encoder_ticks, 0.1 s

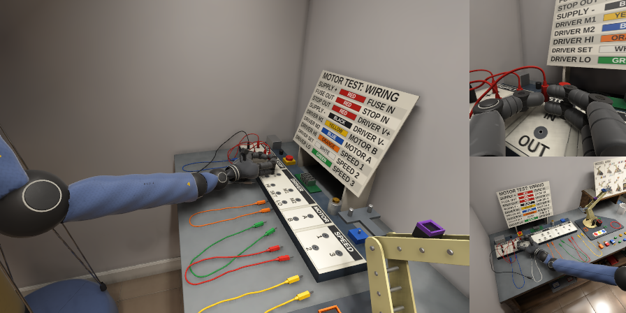R joints 27 18 -52 61 25 6 131, 1014 -86 62, 96 28 -3, 28 -96 -5, 1, tips 0 -17 159, 15 8 161, -15 5 160. Torso joints 933. Base. Camera 543 -840 538, 34 81 -47, 92 -39 0
2351,2249,1452,2748,2334,2113,3542,1,0,-17,159,15,8,161,-15,5,160,933,0,0,2048

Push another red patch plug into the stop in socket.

2351,2241,1455,2727,2334,2128,3546,0,0,-4,151,15,-3,155,-15,-3,155,933,0,0,2048
